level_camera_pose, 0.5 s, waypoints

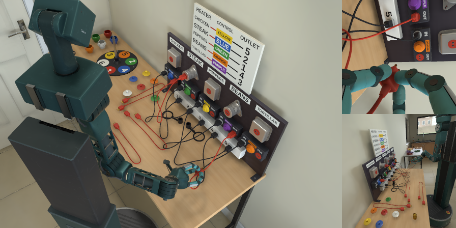R 132 1112 688, 76 32 57, 58 -72 -38, 13, tips 0 -21 151, 2 1 149, -18 11 150. Base. Camera 1308, 1 73 68, 100 -1 0
R533778422576532557558428462013t500500500i500500500m500500500 B500500500

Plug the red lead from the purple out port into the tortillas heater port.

R561764434571531563568447450001t499522488i496496497m522477482
